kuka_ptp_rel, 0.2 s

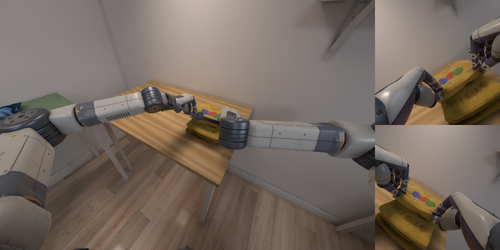R joints 93 31 -92 123 28 -95 107, 564 -57 113, 46 9 -88, 87 -25 43, 1, tips 16 41 124, 22 54 127, 5 58 125, -12 49 121, -28 50 109. L joints 88 47 -86 106 59 -34 44, 626 64 113, 28 -37 -89, -77 47 -44, 0, tips 16 -38 124, 22 -53 126, 6 -54 126, -13 -47 122, -28 -49 109. Torso joints 533. Base. Head 9 40. Camera 134 13 454, 76 12 -64, 16 -99 0

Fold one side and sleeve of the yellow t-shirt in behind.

R: PTP_REL {A1 -0.14, A2 -0.57, A3 -1.48, A4 0.73, A5 -0.56, A6 -0.56, A7 1.74}
R: GRIP(0.0)
L: PTP_REL {A1 -0.69, A2 0.79, A3 -0.52, A4 1.24, A5 -1.58, A6 0.25, A7 1.20}
L: GRIP(0.0)
SET_torso({t1 4.1})
